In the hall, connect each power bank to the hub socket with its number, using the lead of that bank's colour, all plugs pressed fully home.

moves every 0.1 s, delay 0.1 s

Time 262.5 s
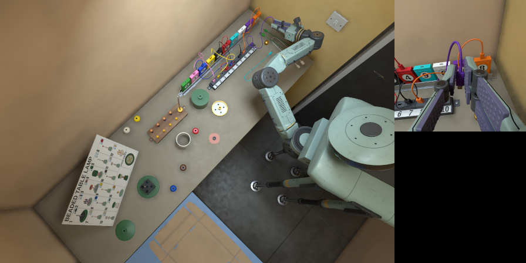C577 R610805477432535565572513568012e582773380

R481525531516499508500
R476525528516500508500
R475524525515501507500
R475521521510501504500e502518505
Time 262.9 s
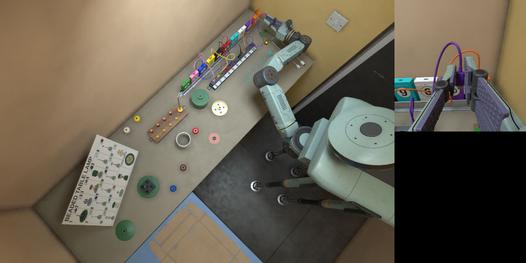C577 R600816492428507569570503572012e586788386

R477515515e498510501
R476511511e493509498
R476511507499500500500e492507497
R479508503e492502496
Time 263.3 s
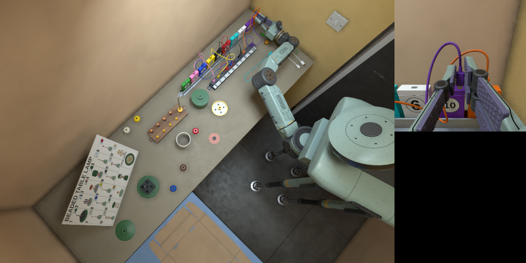C577 R590822498428501570570500572012e584791386

R485504499
R492501498
hold
hold
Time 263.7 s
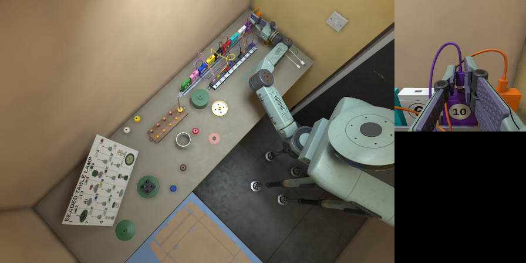C577 R585823498428501570570500572012e582791385

R500501500501500500500
R500502500502500499500
R500504500
R500506500
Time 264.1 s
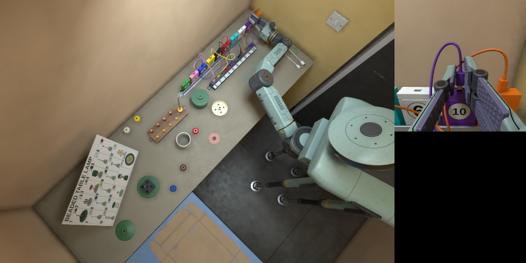C577 R585824498428500570570498572012e582792385

R500505500
R499504500
R499507500
R500511500499500499500
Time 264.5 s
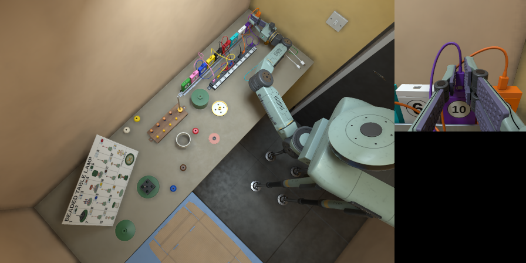C577 R585825498428500570570498572012e582793385

R500516500497500498500
R500520500
R500524500496500497500
R500528500495500496500
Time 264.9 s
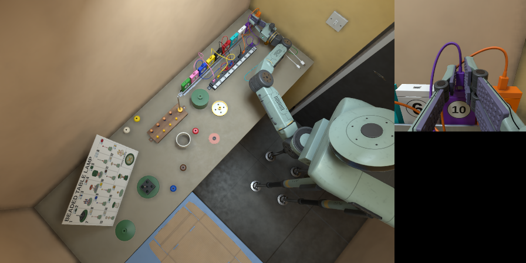C577 R585825498428498570570498572012e582794385

R500529500
hold
hold
R499529500
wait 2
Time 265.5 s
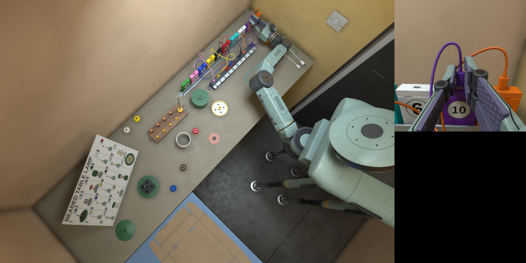C577 R585825498428497570570497572012e582795386

R499514500495500497500
R500501501497500498500
R500494500
R500491500499500500500
hold
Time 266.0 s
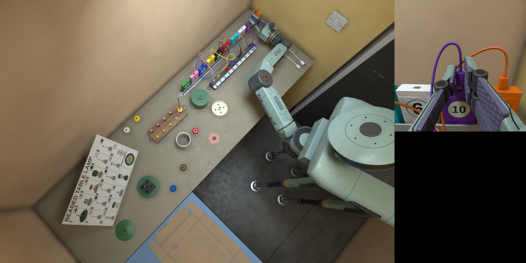C577 R585825498428500570570498572012e581793385

R500500500
R499502500
Re502497501
hold
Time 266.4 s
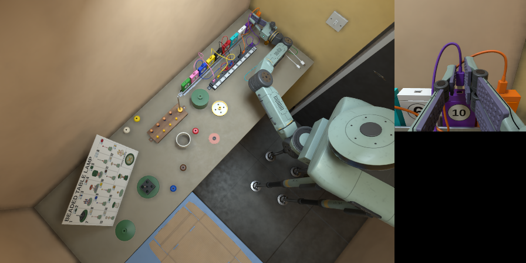C577 R585823498428500570570499572012e582792385

hold
R500502501
R500504501
R500506501
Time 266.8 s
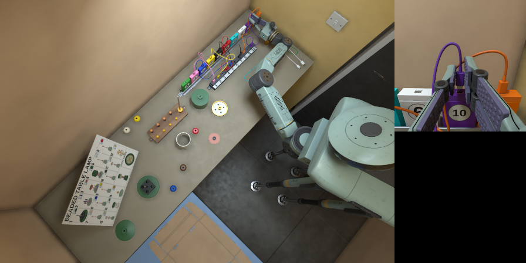C577 R585824498428500570570499572012e582792385

R500507501
R500506500
R499505499499500499500
R500506499
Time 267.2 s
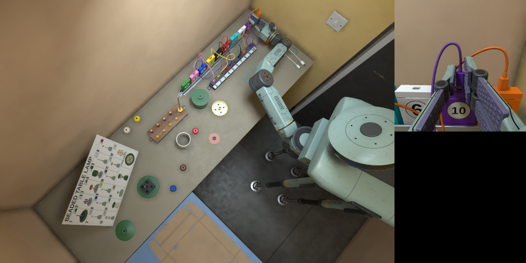C577 R584825499428499570570498572012e582793385

hold
R501506500
hold
hold
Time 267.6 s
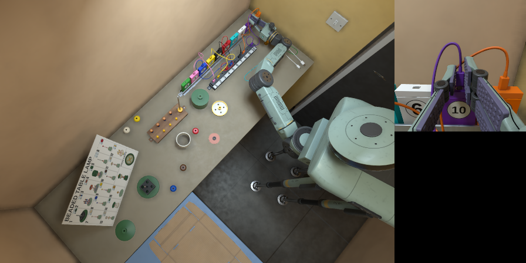C577 R584825499428499570570498572012e582793385

R500502499
R500499499
R501495499
R501492499
hold
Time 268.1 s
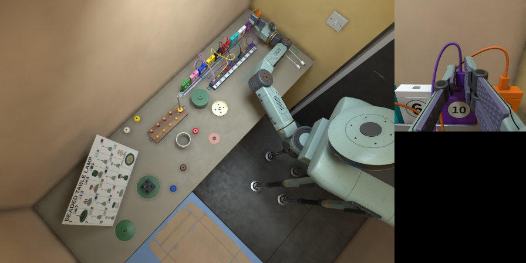C577 R584825499428501570570499572012e582793385

R501494499501500501500
hold
hold
hold
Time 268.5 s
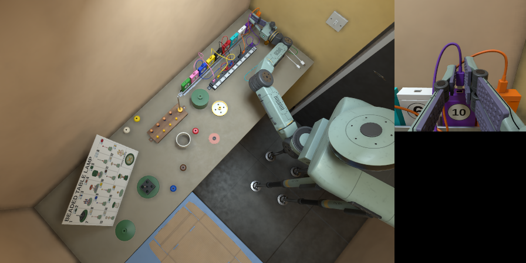C577 R585824499428500570570499572012e582792385

hold
R499501500
R498503501
R499505501
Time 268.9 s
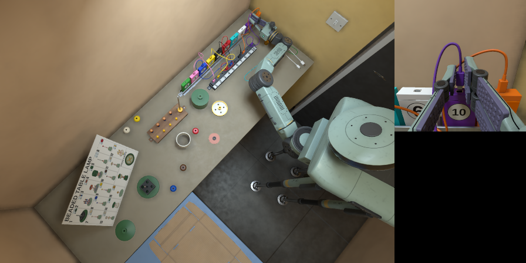C577 R584824499428500570570499572012e582792385

R500506501
R500505500
R498505500
R498506500
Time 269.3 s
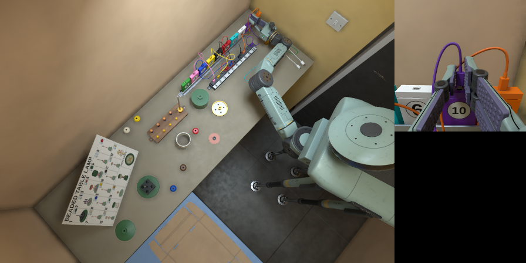C577 R584825499428500570570499572012e582793385

R499506500
R499506500
hold
hold
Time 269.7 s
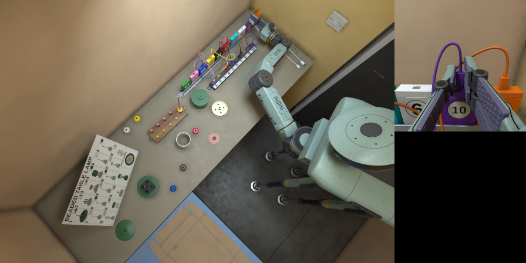C577 R584825499428499570570498572012e582794385

hold
R498506499
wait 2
R499502500
R499499500
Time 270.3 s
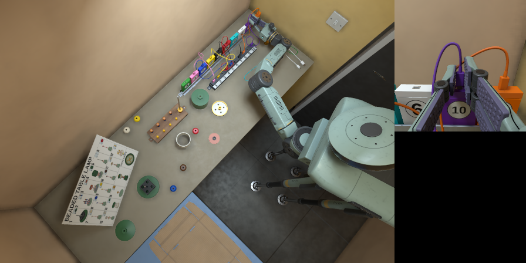C577 R584825499429499570570498571012e582794385

R499495500
R499492500
hold
R499494500
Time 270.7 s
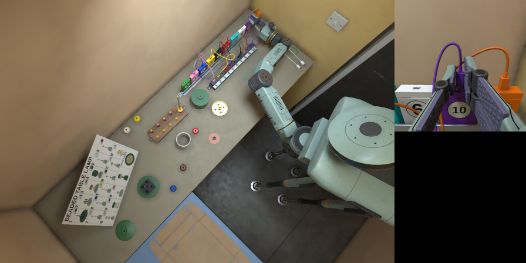C577 R584824499428501570570499572012e581793385

hold
hold
hold
hold
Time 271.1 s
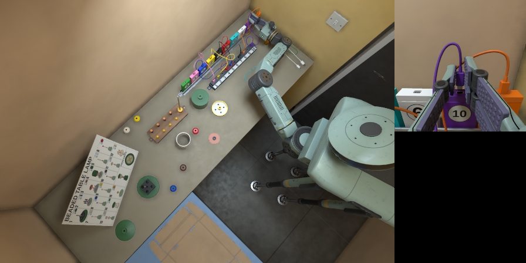C577 R584824499428500570570499572012e582793385

R501502499
R501503499
R501505500
R501506500
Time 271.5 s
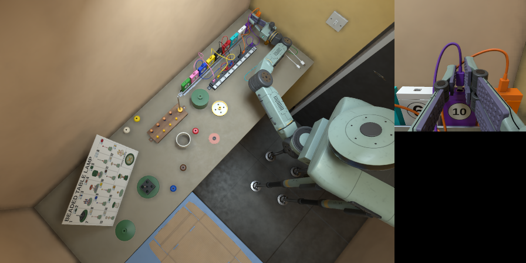C577 R584824499428500570570499572012e581793385

R500505500
R499505500
R500506500
R500507500
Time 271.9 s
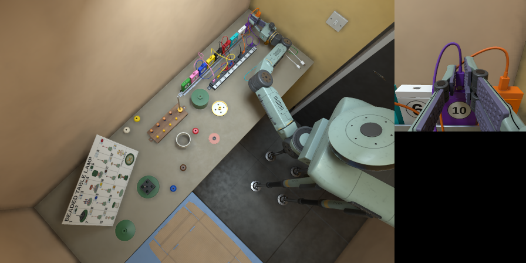C577 R584825499428499570570498572012e582794385

hold
hold
R500507500498500499500
R500509500497500498500
R500512500e501499500
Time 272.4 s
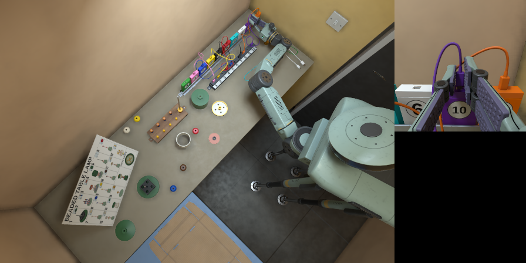C577 R584825499428499570570499572012e582794385

R500516500
R500519500497500497500
R500522500
R500525500495501496500
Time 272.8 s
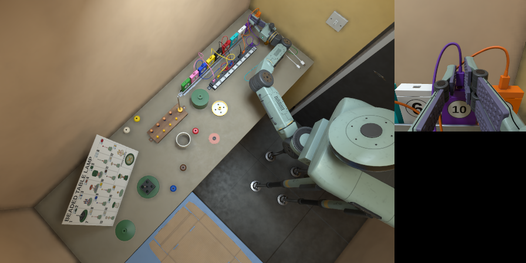C577 R584826499428499570570498572012e582794386

R500528500
hold
hold
R500525500494500496500
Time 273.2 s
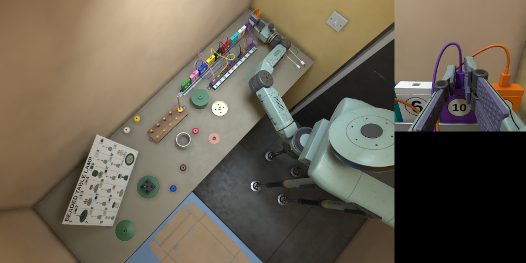C577 R584827498429499570570498571012e582795385

R500526500
R500528500
R501530500493500495500
R501531500493500495500
hold
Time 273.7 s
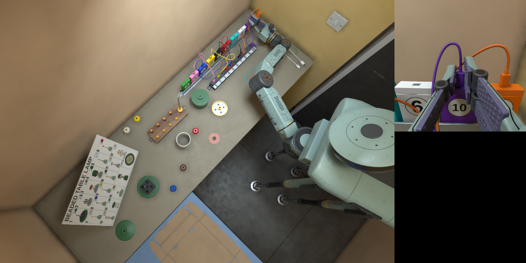C577 R584827498428498570570498572012e582795386

hold
R500516500495500497500
R500504500497500498510
R500501499497500499508
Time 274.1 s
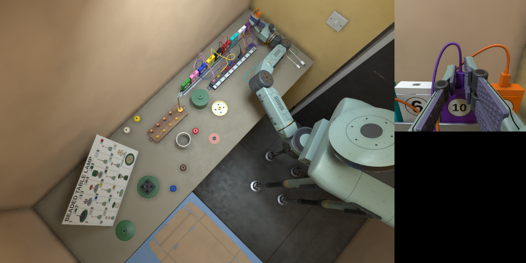C577 R584827498428498570570498572012e582795386

hold
R500498500
hold
hold
